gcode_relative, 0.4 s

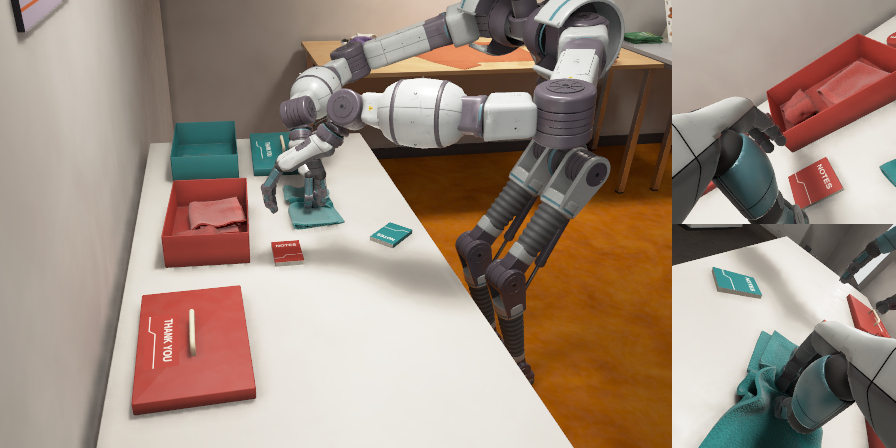R 730 23 24, 1 2 -100, 16 99 3, 6, tips 22 47 151, 29 73 153, 6 74 153. L 840 258 148, 0 0 -100, -99 12 0, 93, tips 21 -1 153, 30 -114 155, 6 -115 155. Base. Camera 1205 1530 789, -30 -83 -47, -94 33 2

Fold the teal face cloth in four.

T1 G91 G1 X-0.6 Y-0.8 Z6.3 A0.0 B0.0 C0.0 S11.3
T1 M100 (thumb) -2.2 -15.8 5.1
T1 M100 (index) 0.4 10.5 2.8
T1 M100 (middle) -0.1 5.5 1.7
